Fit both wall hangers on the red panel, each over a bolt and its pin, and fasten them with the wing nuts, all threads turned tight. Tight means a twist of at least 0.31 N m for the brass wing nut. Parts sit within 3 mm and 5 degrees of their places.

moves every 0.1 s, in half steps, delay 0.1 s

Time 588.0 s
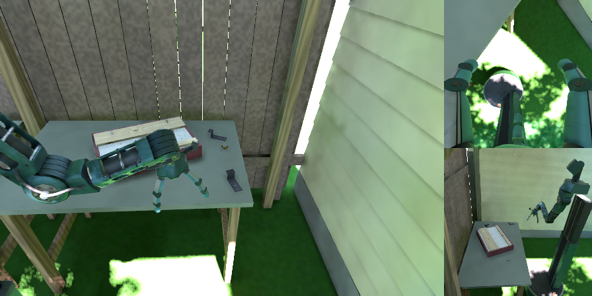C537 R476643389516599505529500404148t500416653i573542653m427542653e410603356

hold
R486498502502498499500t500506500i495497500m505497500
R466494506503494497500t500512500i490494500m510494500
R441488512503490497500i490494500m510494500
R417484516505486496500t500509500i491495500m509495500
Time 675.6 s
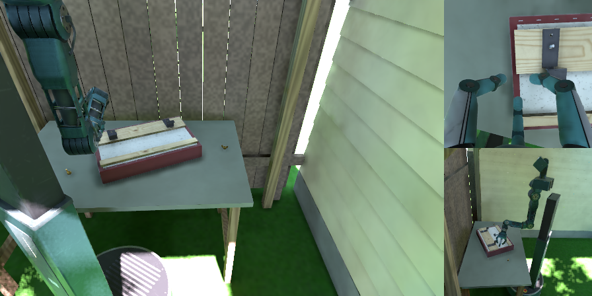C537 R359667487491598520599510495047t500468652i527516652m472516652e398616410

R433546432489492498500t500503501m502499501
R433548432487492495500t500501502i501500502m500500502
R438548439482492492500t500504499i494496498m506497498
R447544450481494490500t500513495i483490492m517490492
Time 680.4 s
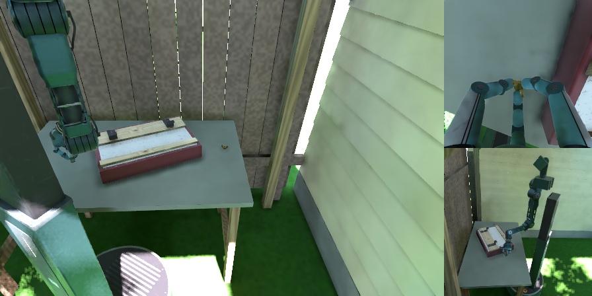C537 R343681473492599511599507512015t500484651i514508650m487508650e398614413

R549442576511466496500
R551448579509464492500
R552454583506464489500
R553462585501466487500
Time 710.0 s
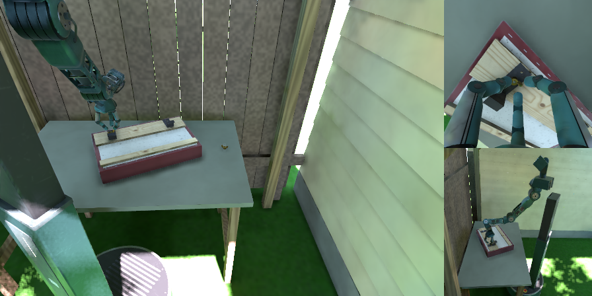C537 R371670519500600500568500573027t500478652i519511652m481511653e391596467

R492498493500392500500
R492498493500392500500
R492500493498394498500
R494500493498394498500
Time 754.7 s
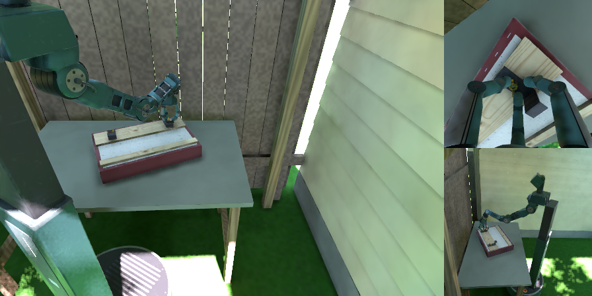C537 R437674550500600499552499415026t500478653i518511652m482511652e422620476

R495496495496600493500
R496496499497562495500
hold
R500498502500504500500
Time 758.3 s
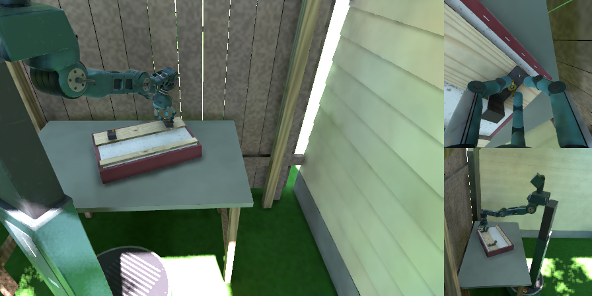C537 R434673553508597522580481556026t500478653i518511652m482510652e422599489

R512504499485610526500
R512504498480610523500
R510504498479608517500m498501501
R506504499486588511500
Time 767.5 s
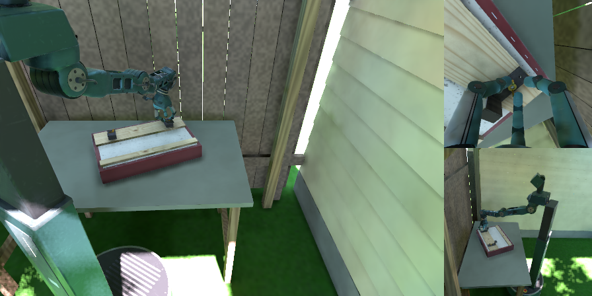C537 R434673553508597522580481557026t500478653i518511652m482510652e423597490

R512502499489608527500m499501501
R510504500483608524500
R510504498477610519500
R508504498481600514500m498501501
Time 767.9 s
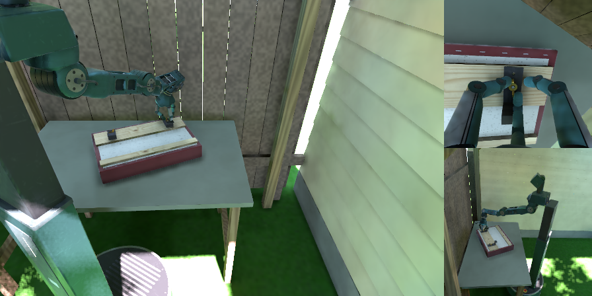C537 R436673552503600508600497493026t500478653i518511652m482511652e427598488

R505504497489578508500
R501502496496558503500
R501500494500550500500m498501501
R501500494502554500500
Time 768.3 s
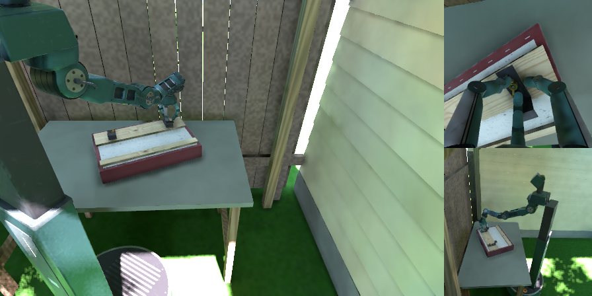C537 R437674551500600500579500439026t500478653i518511652m482511652e425613480

R501502494500574498500
R500502492498596498500
R496498493497608495500
R495496495494604491500t500501499
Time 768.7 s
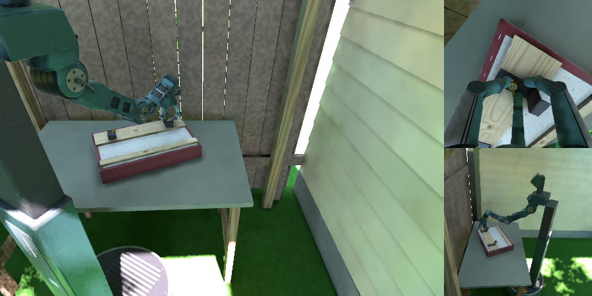C537 R437674550501600498527498404027t500478653i518511652m481511653e418625472

R496496501495566495500
R498498502498526498500m499500500
hold
Rm501500499
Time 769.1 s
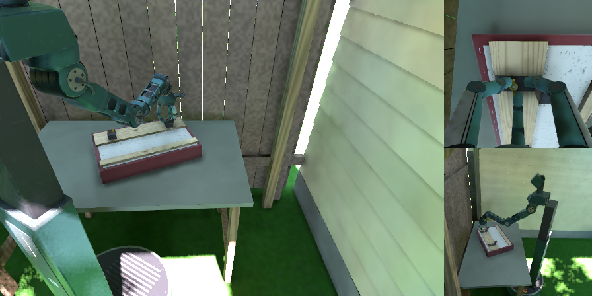C537 R437673549503600495497495400027t500479652i518511652m479512653e415626472

R498498500502494500500t500499501
R500492500505470503500m502499499
R502484502508442507500
R505482503506418507500
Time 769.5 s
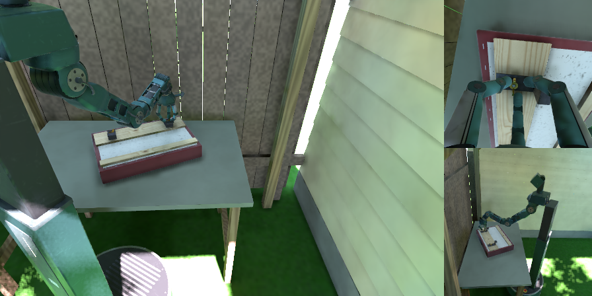C537 R437672550501600499518498402027t500478653i518511652m480511653e418626472

R503486505501402504500
R502492510500396502500
R499496513502396500500
R498498509504408499500
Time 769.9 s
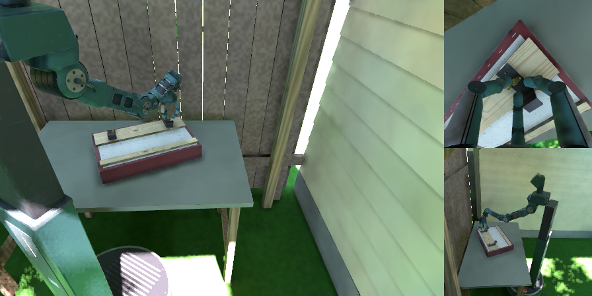C537 R437670551501600500580499439027t500478653i518511652m481511653e425613480

R495496505506422499500
R496498503507428496500
R494496501514416489500
R490496500519402486500
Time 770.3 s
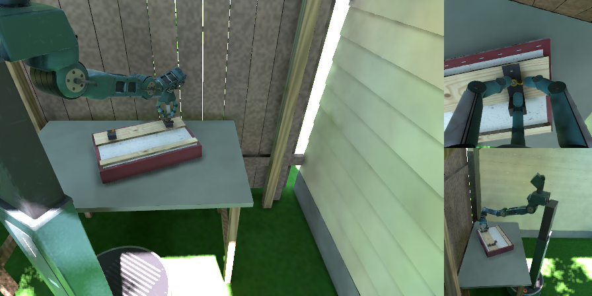C537 R436669553503600507600498494027t500478653i518511652m481511652e427599487

R487498499517396482500
R489496498514396479500
R489496498507396476500
R489500496503398475500
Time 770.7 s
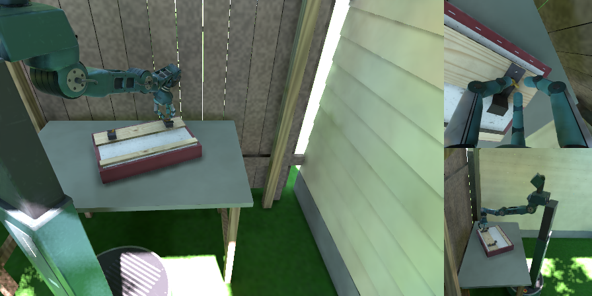C537 R434669552506598521575481563027t500478653i518511652m481511652e423596490

R489498496499398476500
R490504492493398477500
R492500493489398478500
R495504495487402478500
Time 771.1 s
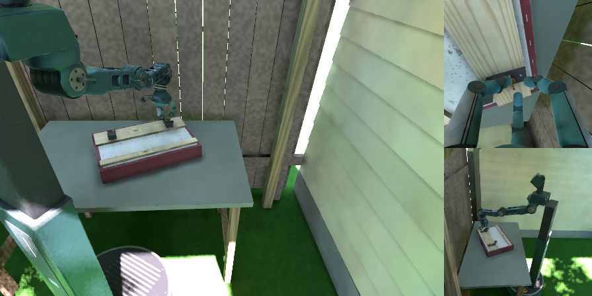C537 R432669552506597523508477597027t500478653i518511652m481511652e416595493

R497520495490430484500
R497530496498464492500
R500526498506508501500
R502514502510546508500
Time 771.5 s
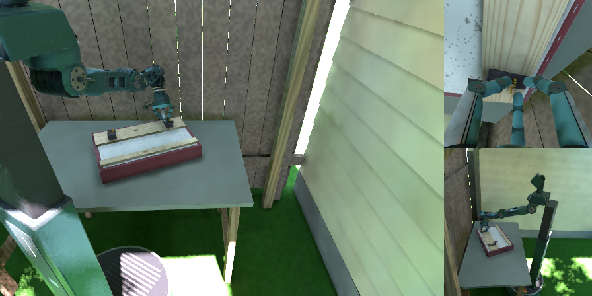C537 R432673551505598522475480595027t500478653i518511652m481511652e412598492

R505502505512578516500
R508498507513596522500
R508498507510604527500
R509498504506606529500
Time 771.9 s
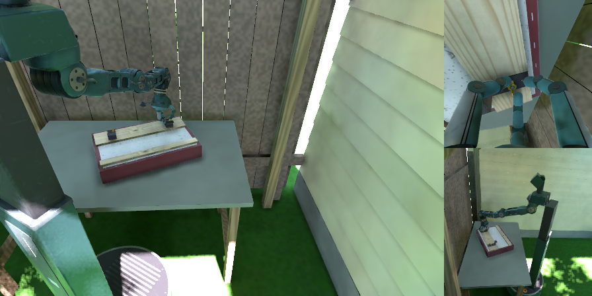C537 R433674552508596526534473590027t500477653i518511652m481511652e417598491

R511498502500608531500t500501499
R513502501496608529500
R511502502489608527500
R510504500485608524500
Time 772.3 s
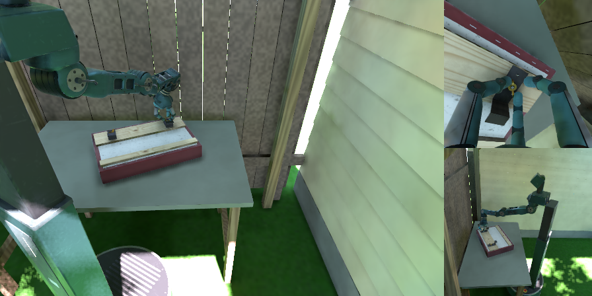C537 R435674553506598517595489529026t500478652i518511652m482510652e425598488

R510502498480610521500m499501501
R510504498479606517500
R505504497486588511500m498501501
R503502495495568505500
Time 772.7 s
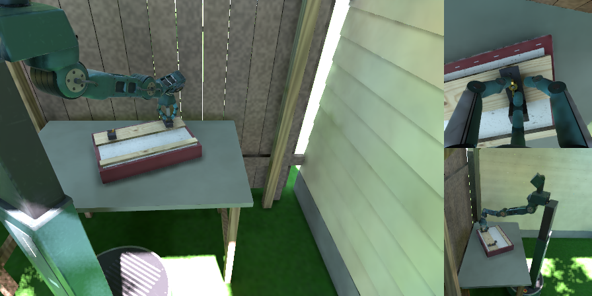C537 R437674552501600501593499464026t500478652i518511652m482510652e427601486

R501502496500558502500
R501502496500558500500
R500500492500576498500t500501500
R500500490500598498500m498501500
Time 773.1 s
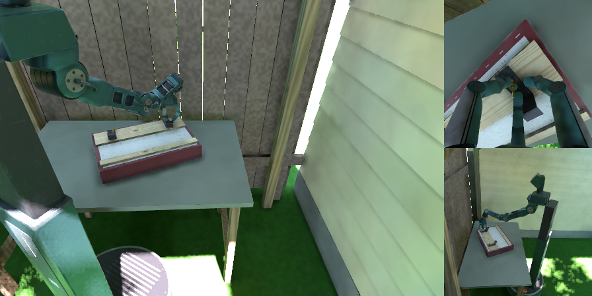C537 R437674551500600500568500427026t500478652i518511652m481511653e424615478

R496498493495608495500
R495496497490602492500t500501500
R496496501494566493500
R498496502499526496500
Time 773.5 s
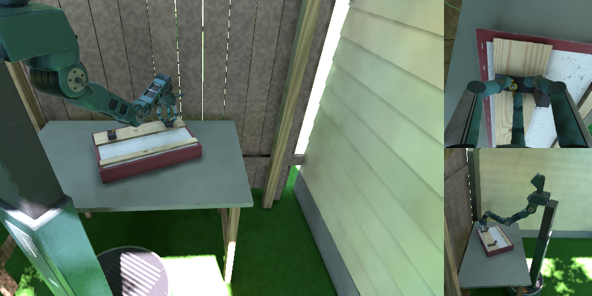C537 R437674549503600495499495400027t500478652i518511652m480512653e416626473

R498498502
hold
R498498500500494502500m501500500
R500490500505470505500
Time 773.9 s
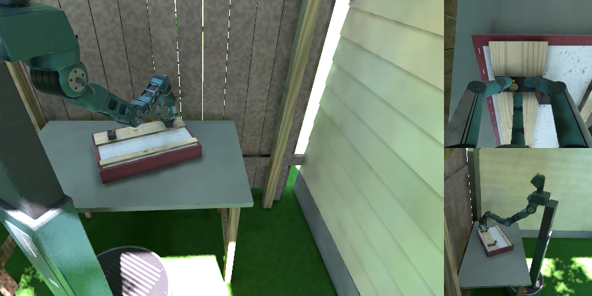C537 R437674549503600495498495400027t500478652i518511652m480512653e415626473

R502484500509442506500
R502484502508418507500m501499500
R503486505503404504500
R502490510500396502500
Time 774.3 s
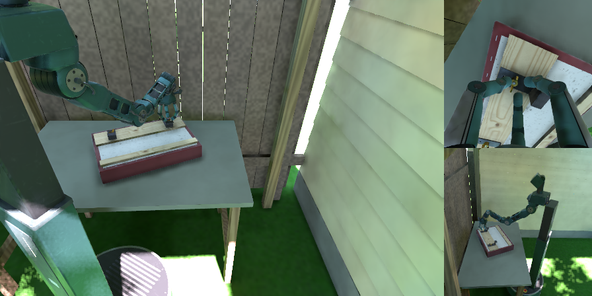C537 R437671550500600500543500410027t500478652i518511652m480511653e419624473

R499496513500396500500
R498498509502408500500
R497498505505422497500
R496498503509426496500
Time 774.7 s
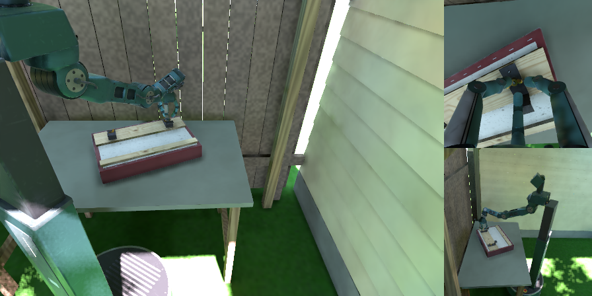C537 R437670552501600501591500459026t500478652i518511652m481511653e426609482

R492496502514416491500
R490494500518404486500
R489498498516396480500
R490496500514396479500
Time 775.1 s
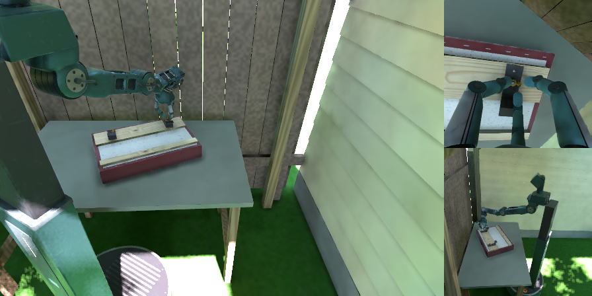C537 R436669553504599514597493521026t500478652i518511652m481511653e427598488

R487498499508396478500
R489498496503398477500
R491498494499398476500
R491502494495398475500
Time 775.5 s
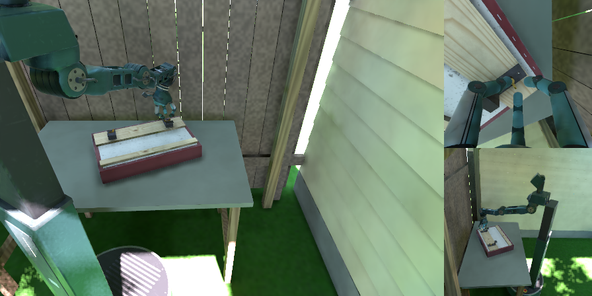C537 R433669552506597524546476586026t500478652i518511652m481511653e420595492

R491502494491398475500
R492504493487402478500
R497520495491430486500
R499532496496464493500
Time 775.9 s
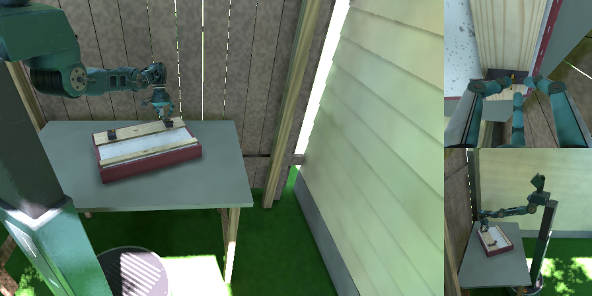C537 R432671551505598521480480596026t500478652i518511652m481511653e413597492

R502526498504508499500
R503512504510544508500
R503504505513572516500
R505498505512586520500
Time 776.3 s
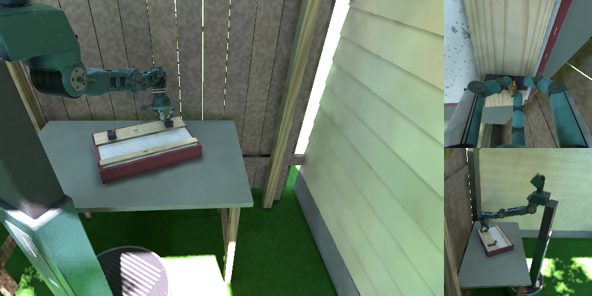C537 R432674552507597525505475597027t500478653i518511652m481511653e415598492

R507498505509590523500
R507498505505586523500
R504500501503556516500
R502500500
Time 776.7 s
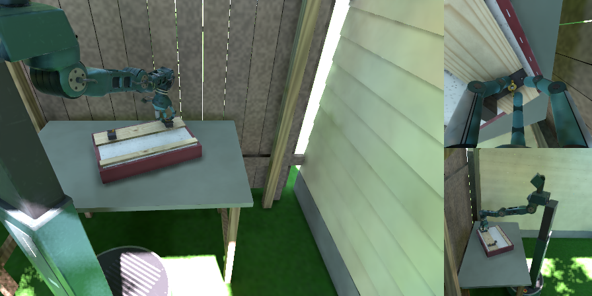C537 R433674553508596525557475578027t500477653i518511652m481511653e420597491

hold
hold
R504502499498534511500t500502499
R508500500498568519500m500500499
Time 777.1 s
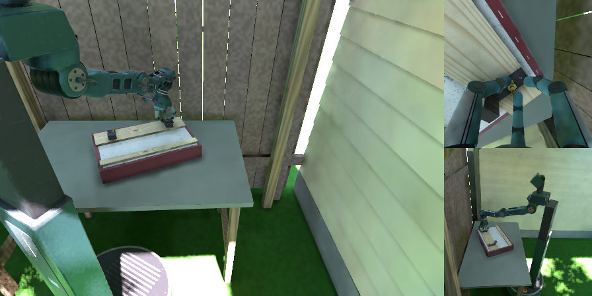C537 R433674553508596526561475575027t500477653i518511652m481511653e420599490

R510500500497584523500
R508502500494578522500
R504502499495550513500m499501501
R500502498497520507500t500503499
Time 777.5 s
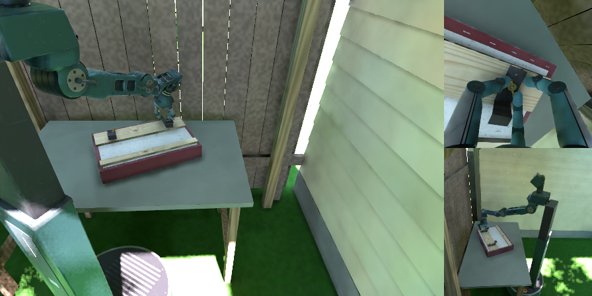C537 R436674553506598518595489529027t500476653i518511652m483510651e426600488

R498502498t500504499m497501502
hold
Rt500505498
R498502498500506500500m497502501
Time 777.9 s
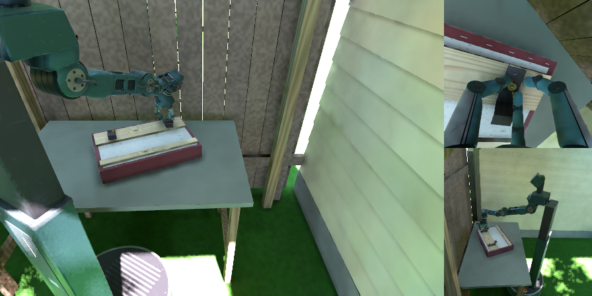C537 R436673553505598518596490528027t500476653i518511652m483510652e426599488

R500502500493536506500m496502502
R504504499486566513500t500506498
R506504499483582516500
R505504497482582514500
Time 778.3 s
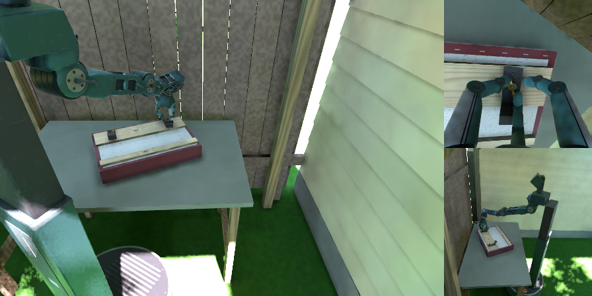C537 R437674552503600508599497490027t500475653i518511652m483510652e427599487

R502504498488554509500t500508497m495503502
R496504501t500511496
Rt500512496m492504502
R494504501500504500500t500513495m492505502
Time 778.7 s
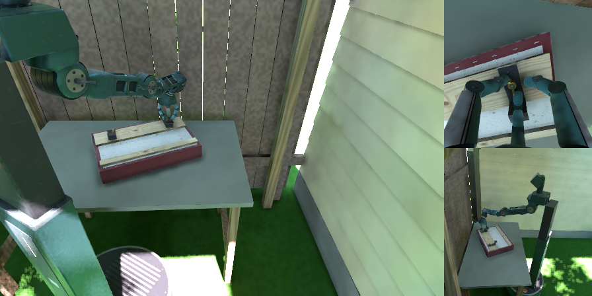C537 R437674552501600502595500468028t500473654i518511652m484509652e428600486

Rt500513495m492505502
Rt500514495
R496502501t500515495m491505503
R496502501500502500500t500511495i504502500m487507502
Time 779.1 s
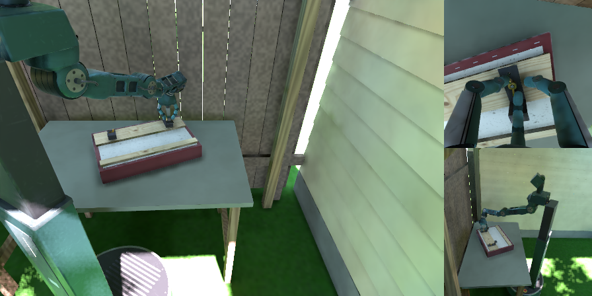C537 R437674552501600502595500468027t500474653i518511652m483510652e428600486

R494502501504490497500t500510495i505503500m485508502
R494500501507476496500i504502500m485509502
R494496499509466496500m484509502
R495490497509464496500t500507496
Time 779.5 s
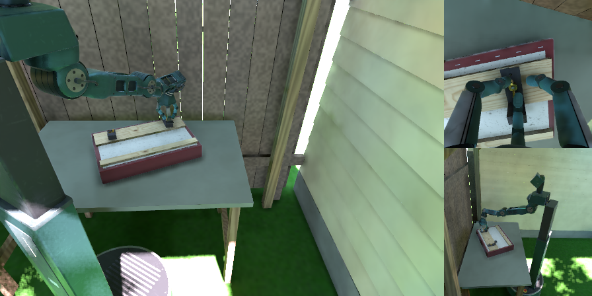C537 R436674553502600505598499480031t500478651i522513652m479512652e428600487

R499480496504472497500t500504497m488507502
R502470498500484498500t500500499m491505502
R502476500500492500500t500493503m494504502
Rt500491504m505497500
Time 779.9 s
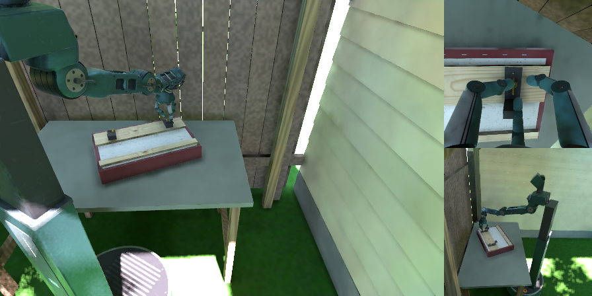C537 R436669552503600508600498498038t500482648i523513652m467519654e427598488

Rm509495498
Rt500496502m510494498
hold
hold
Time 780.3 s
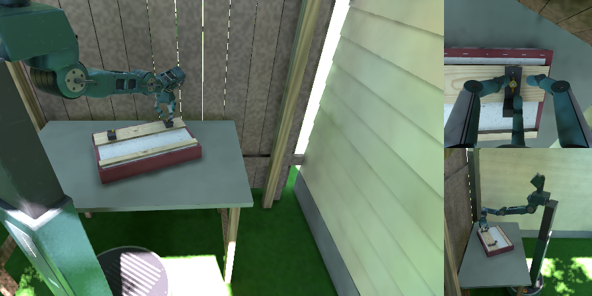C537 R436669552502600508600498498037t500474652i523513652m476514653e428598488

R500498500
hold
R500498500
hold
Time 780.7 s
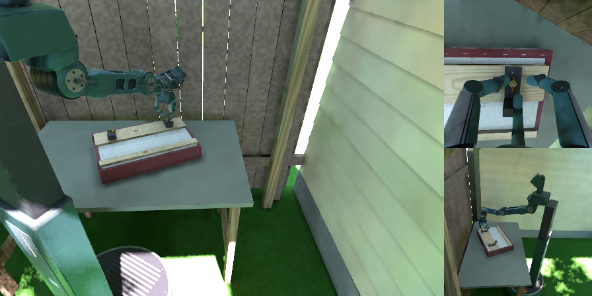C537 R436669552502600508600498498036t500474653i523513652m477513652e427598488

hold
hold
R500478498496504501500t500494500i505503500m495503500
R499456496494508501500t500489500i510506500m490506500
R497436495498514500500t500484500i514508500m486508500
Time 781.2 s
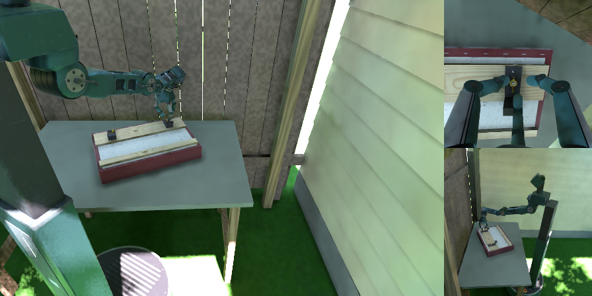C537 R436667552502600507600498497037t500473653i523513652m476514652e427598487

R496426491500518500500t500483500i516509500m485509500
R497418486504526499500
R496414482510538500500
R493422477515544501500
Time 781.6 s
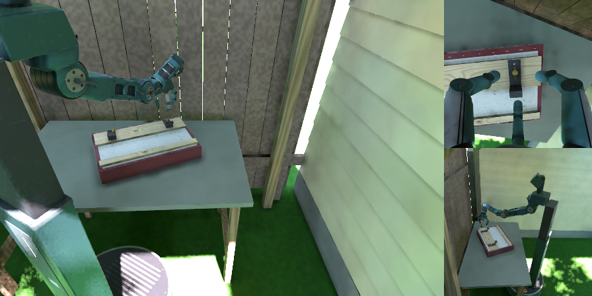C537 R436652551503600507599498484074t500454653i539523652m461523652e426606484

R490450461521540502500
R485488446525534501500
R482528443522526499500
R485552446520518500500
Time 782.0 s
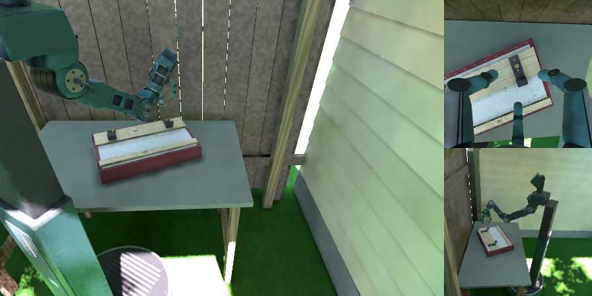C537 R434641543506598521590503457079t500452653i542524652m459524652e423622473

R489544455516510499500
R491520467512504499500
R494504483506500499500
hold
